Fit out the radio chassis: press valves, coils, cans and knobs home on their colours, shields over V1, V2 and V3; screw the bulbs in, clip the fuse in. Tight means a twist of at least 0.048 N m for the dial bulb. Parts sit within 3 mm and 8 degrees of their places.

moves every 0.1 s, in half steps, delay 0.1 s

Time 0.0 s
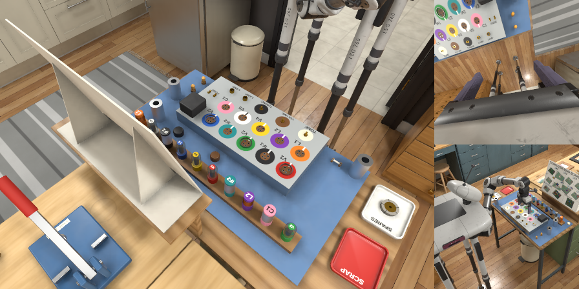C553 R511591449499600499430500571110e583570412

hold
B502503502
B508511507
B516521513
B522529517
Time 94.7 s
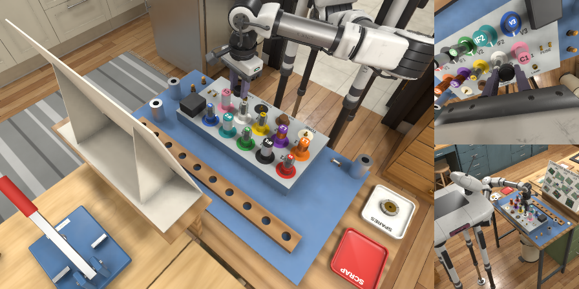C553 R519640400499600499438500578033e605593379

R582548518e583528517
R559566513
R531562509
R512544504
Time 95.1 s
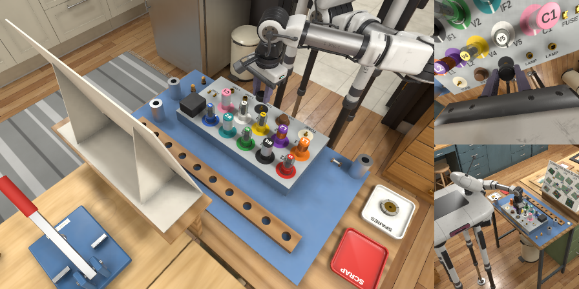C553 R532651403500600500438500578033e619599382

R502522501
hold
R500500500
hold
R500502500
R501508498497500500500
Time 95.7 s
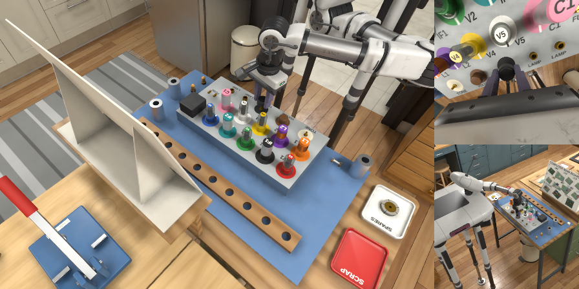C553 R533654403500600500438499578033e619601381

R501514498
R501514498
R500514500
R500518500
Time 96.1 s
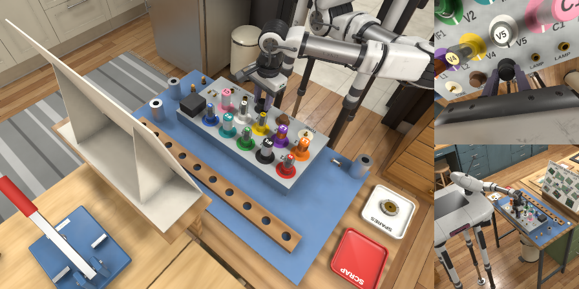C553 R533657403500600499438500578033e619602381

R500524500
R500526500
R500524500
R500524500
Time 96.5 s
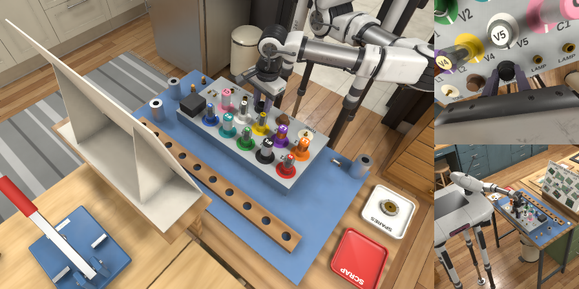C553 R533659403499600499438500578033e619603381

hold
hold
R500512500
R500502500501500498511
R500500500
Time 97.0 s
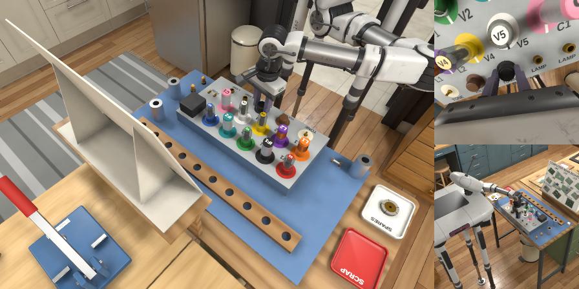C553 R533659403499600499438500578033e619603381

hold
hold
hold
hold
R500480500500500500495
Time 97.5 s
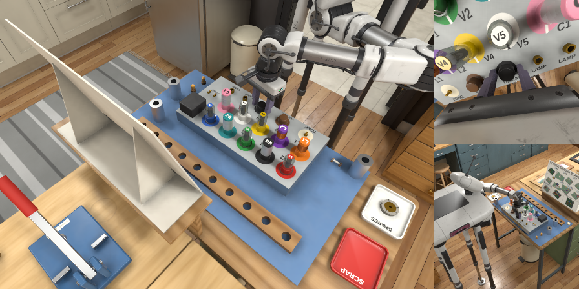C553 R533660403500600499438500578044e619603381

R496458499
R478432498499500502500
R456418498
R427428496498498503500
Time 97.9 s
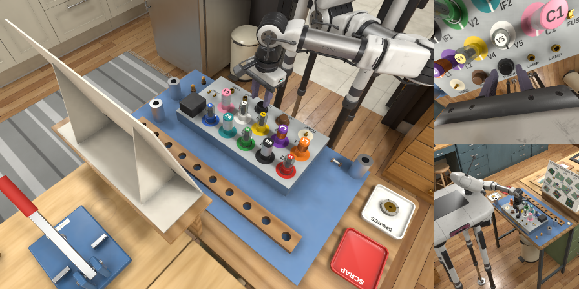C553 R530649403499600499438500578039e618599381

R407448496496498505500
R392474495496498505500
R385492494495498506500
R384500493495498506500
